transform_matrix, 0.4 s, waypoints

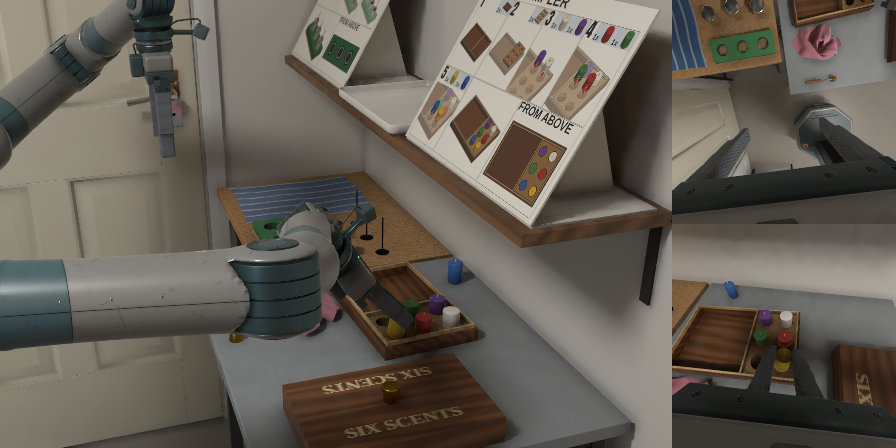R 779 -2 69, 66 12 -74, 5 -99 -11, 28. L 440 338 315, 0 0 -100, 0 -100 0, 128. Base. Camera 324 -1124 751, 27 88 -39, 95 -30 -1
right matrix: 0.750 0.055 0.660 0.779 -0.035 -0.992 0.122 -0.002 0.661 -0.114 -0.742 0.069; gripper: 0.028
left matrix: 1.000 0.000 -0.002 0.440 0.000 -1.000 -0.002 0.338 -0.002 0.002 -1.000 0.315; gripper: 0.128
base: 0.000 0.000 0.000

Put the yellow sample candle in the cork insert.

right matrix: 0.642 0.065 0.764 0.773 0.043 -0.998 0.049 0.003 0.766 0.002 -0.643 0.056; gripper: 0.021
left matrix: 1.000 0.000 -0.002 0.440 0.000 -1.000 -0.003 0.338 -0.002 0.003 -1.000 0.315
